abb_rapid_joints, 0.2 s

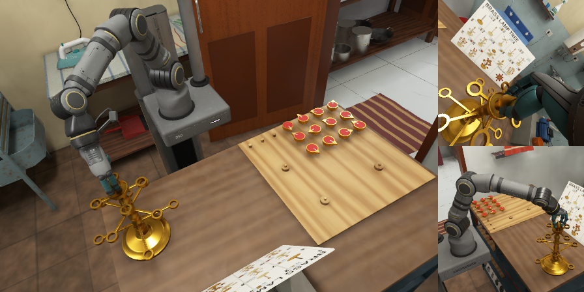R joints 47 19 4 85 29 51 -55, 475 -285 279, 0 0 -100, 100 -4 0, 19, tips 11 20 104, 18 52 106, 4 52 105. Torso joints 592. Base. Camera 1013 -186 830, -66 24 -71, 44 89 -12
MoveAbsJ [47.1,19.0,4.5,85.0,28.7,50.6,-54.6], vmax, fine, tool0;
g_MoveTo 19.5;
Set_thumb [10.7,19.8,104.4];
Set_index [18.4,51.9,106.1];
Set_middle [3.7,51.8,104.8];
Set_torso [592.3];
Set_base [0.0,0.0,0.0];

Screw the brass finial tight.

MoveAbsJ [37.4,13.8,-2.2,91.8,15.3,39.6,-24.1], vmax, fine, tool0;
g_MoveTo 4.6;
Set_thumb [16.1,51.4,91.6];
Set_index [16.5,27.8,94.4];
Set_middle [3.8,42.0,100.6];
Set_base [0.0,-0.2,0.0];
